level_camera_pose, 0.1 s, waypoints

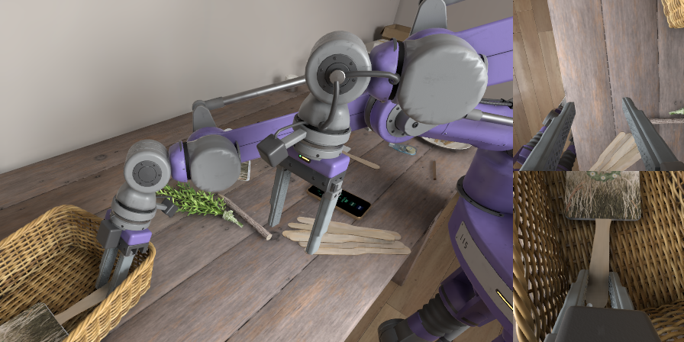R -203 544 400, -28 92 -29, -71 0 70, 26. L 91 358 380, -5 100 -6, -72 0 69, 61. Camera 576, 6 56 82, 99 -10 0
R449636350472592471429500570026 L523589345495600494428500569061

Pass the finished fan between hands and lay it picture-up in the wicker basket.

R449638350472592471429500570001 L523589345495600494428500570061
